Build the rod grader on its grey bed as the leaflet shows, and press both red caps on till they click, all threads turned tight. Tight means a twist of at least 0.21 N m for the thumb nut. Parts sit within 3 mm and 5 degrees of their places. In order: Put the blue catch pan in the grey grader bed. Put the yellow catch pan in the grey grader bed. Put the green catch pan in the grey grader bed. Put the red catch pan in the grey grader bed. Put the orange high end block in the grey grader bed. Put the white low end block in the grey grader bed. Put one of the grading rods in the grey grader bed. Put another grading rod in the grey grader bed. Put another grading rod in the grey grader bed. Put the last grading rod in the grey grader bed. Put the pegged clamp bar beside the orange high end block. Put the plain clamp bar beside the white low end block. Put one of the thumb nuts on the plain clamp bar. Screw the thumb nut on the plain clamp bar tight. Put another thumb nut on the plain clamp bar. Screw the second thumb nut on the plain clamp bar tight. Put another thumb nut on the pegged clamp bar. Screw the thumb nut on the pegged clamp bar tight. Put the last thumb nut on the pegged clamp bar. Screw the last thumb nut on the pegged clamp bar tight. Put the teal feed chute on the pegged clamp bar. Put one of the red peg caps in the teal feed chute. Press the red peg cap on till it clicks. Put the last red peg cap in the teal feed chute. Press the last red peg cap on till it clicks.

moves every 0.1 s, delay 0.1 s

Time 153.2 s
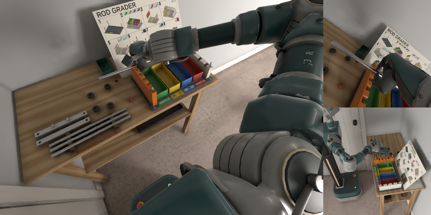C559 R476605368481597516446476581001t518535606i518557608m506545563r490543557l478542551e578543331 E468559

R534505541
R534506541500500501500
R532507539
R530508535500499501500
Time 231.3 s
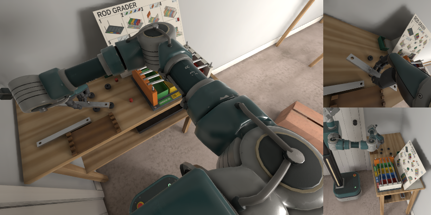C559 R425617332499600499507501600018t515530624i523563625m506563625r490543556l478542551e502557339 E468559

R544484522499518499500
R544485523499518499500
R543485524500519499500e527443502
R542485524500519499500e525434498
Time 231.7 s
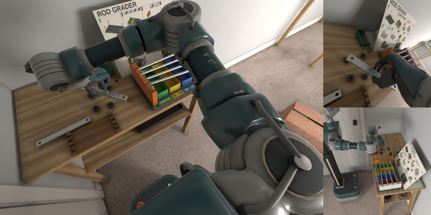C559 R444611342499600499534502594018t515530624i523563625m506563625r490543556l478542551e515545343 E468559

R542482525500519499500e529459498
R543486526499518499500
R541485528499518500500
R539487526499518500500e528487498
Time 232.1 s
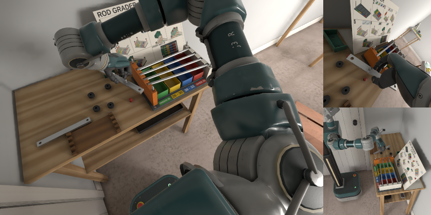C559 R460606353499600499556502583018t515530624i523563625m506563625r490543556l478542551e526535343 E468559

R533490522500518499500e521487497
R525494517500517499500e514494498
R516499511500515500500e507502500
R509501506500512500500
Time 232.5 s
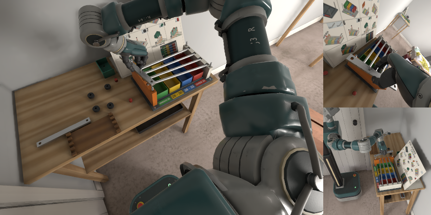C559 R475602363498600498576503565018t515530624i523563625m506563625r490543556l478542551e536531342 E468559

R504504501500507499500
R501504499501503499500
R500502499501501500500
hold
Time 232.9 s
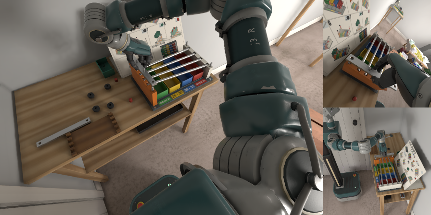C559 R477604365498600499583502556018t515530624i523563625m506563625r490543556l478542551e536532342 E468559

R500500498
hold
hold
hold
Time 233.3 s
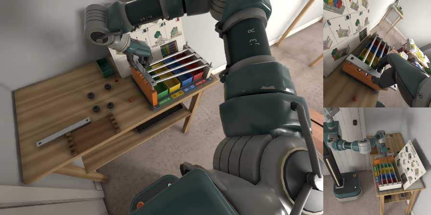C559 R477604365498600499583502556018t515530624i523563625m506563625r490543556l478542551e536533342 E468559

R499501499500501499500
R499503499501501498500
R499507498502501497500
R499510498502501497500
R500511498501501498500
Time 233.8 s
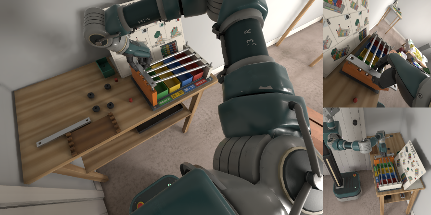C559 R477606365501600500584499554018t515530624i523563625m506563625r490543556l478542551e533534343 E468559

R500509499
R500504499
hold
hold
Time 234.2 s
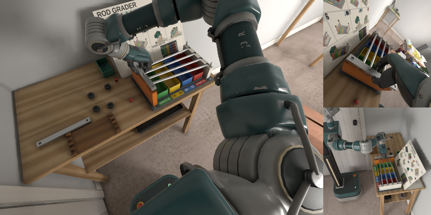C559 R477610365502600501584498554018t515530624i523563625m506563625r490543556l478542551e532535343 E468559

hold
hold
R500504499
R500508498t499509498m500494498
R500510498
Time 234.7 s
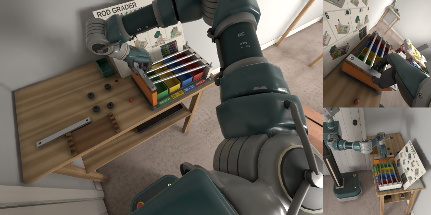C559 R477612365502600501584498554018t514530624i523563625m506563625r490543556l478542551e532536343 E468559

R500509498
R500506499
hold
hold
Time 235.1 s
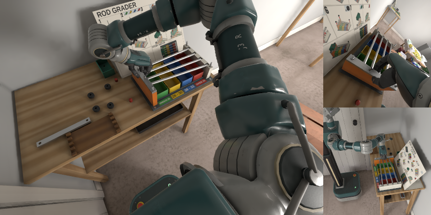C559 R477614365502600501584498554018t514530624i523563625m506562625r490543556l478542551e532538344 E468559

Rt501510497i500495499m500495498
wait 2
Rt500505499i500498499m500497499
Rt499500500i499500500m499500500
Rt500499500i500501500m500501500
Rt500498500i500502500m500502500
Rt500498500i500503500m500502500
Rt500497500i500503500m500503500
Rt500496500i500505500m500506500r500499504l500500502
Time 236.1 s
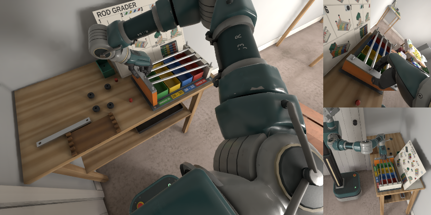C559 R477614365502600501584498554022t514527624i524565625m506564625r490543556l478542551e532538343 E468559

Rt501497500i500504500l500499503
Rr500498507l501497504
Rl501498505
Ri500501500r500500503l500500503
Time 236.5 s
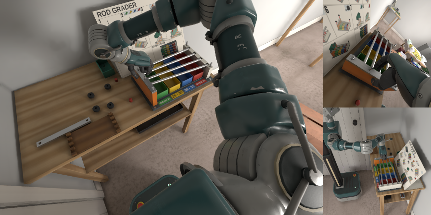C559 R477614365502600501584498554031t515524624i523570626m506570625r490541561l479540555e532538343 E468559

Rr500500502l500500503
Rr500500502
Rr500499503
Rr500500502l500500501
R499496499r500499501
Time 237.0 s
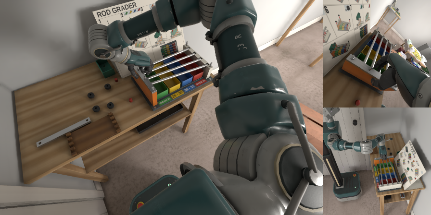C559 R477614365502600501584498554032t515524624i523570626m506570625r490540566l478539558e532538343 E468559

R499491498
R499487498500498500500t500502500i500498500m500499500
R499487498500496500500t501506499i500496499m500497499r500500499l501500499
R496488495500492500500t500501500i500499500m500499500r500501500l501500501
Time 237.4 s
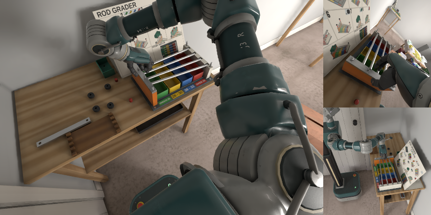C559 R477611365502600501583498555030t515524624i523570625m506570625r490540566l478539559e532536343 E468559

R490488490500487501500t501505499i500497499m500497499r500501499l501500500
R482490485500484501500t500499500i500501500m501500500r500500501l500500501
R475496479500482500500t500504500i500498500m500498500r500500499l500500499
R468503473500481500500t500497501i500501501m500501501r500500501l500500501
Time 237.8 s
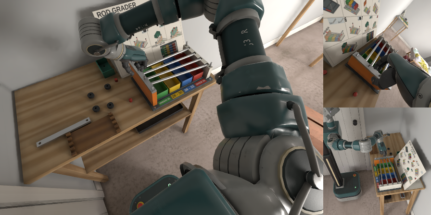C559 R472606360501600501571499571025t515528623i523567625m506568625r490540566l479539559e532533342 E468559

R462509469500481500500
R459512467500481500500i500501500l500500501e464502496
R457514466500481500500
R457515467500481500500
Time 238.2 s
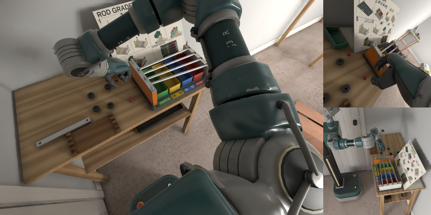C559 R453611345501600502544498590028t515526624i524568625m506568625r490541567l479539560e516533341 E468559

R457516468500481501500
R456516469500481501500
R456516470499481501500
R456516471499481501500
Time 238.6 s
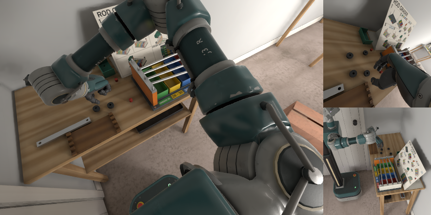C559 R436618334501600501521499598028t515526624i524568625m506568625r490541567l479539560e503537338 E468559

R457515472500481501500
R457514472500481501500
R458513472500481500500
R460512473500481500500e477516487
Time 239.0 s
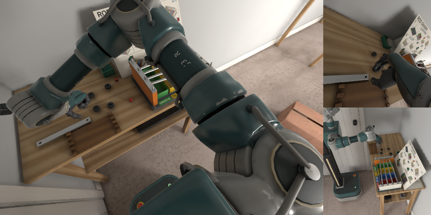C559 R415625320501600501488499599028t515526624i524568625m506568625r490541567l479539560e486543330 E468559

R462511474500481501500e483528491
R465510478500481501500e489537495
R470510481500481501500
R478510486500483501500e499532498
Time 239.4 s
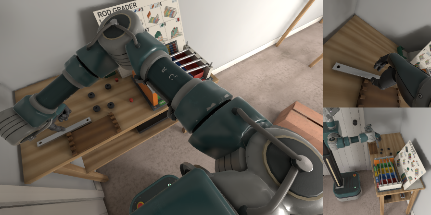C559 R402630311501600501464500593028t515526624i524568625m506568625r490541567l479539560e480553327 E468559

R487509491500485501500e506532503
R495509497499489501500e508526504
R498506499500494501500e505516502
R500505499e502510500
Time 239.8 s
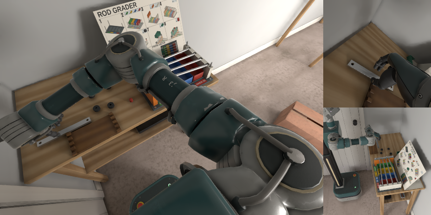C559 R396633308500600500446500584028t515526624i524568625m506568625r490541567l479539560e481564327 E468559

Re501505500
R501500500500500500500
R501500500
hold
